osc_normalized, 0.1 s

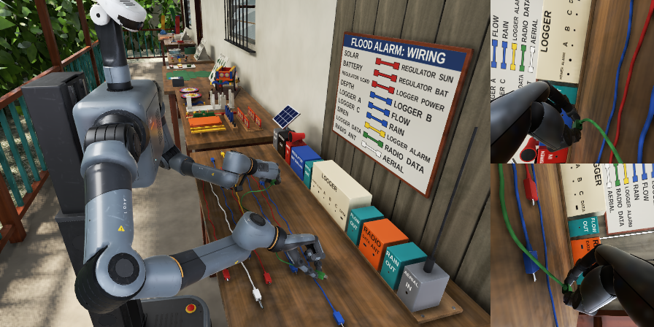R 545 -301 865, 48 -48 -74, 82 54 18, 1, tips 14 34 123, 24 58 125, 6 45 64, -14 43 56. L 520 166 873, 31 60 -73, -95 26 -18, 1, tips 14 -34 123, 25 -59 125, 6 -45 64, -14 -43 56. Base. Camera 289 -891 1499, 10 89 -45, 99 -12 -1

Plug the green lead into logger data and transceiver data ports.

[0.038, 0.016, 0.010, -0.008, 0.001, 0.103, 1.00, 0.000, 0.000, 0.000, 0.000, 0.000, 0.000, 0.000, 0.000, 0.000, 0.000, 0.000, 0.000, 0.045, -0.136, 0.009, 0.002, 0.006, -0.117, 1.00, 0.000, 0.000, 0.000, 0.000, 0.000, 0.000, 0.000, 0.000, 0.000, 0.000, 0.000, 0.000, 0.000, 0.000, 0.000]
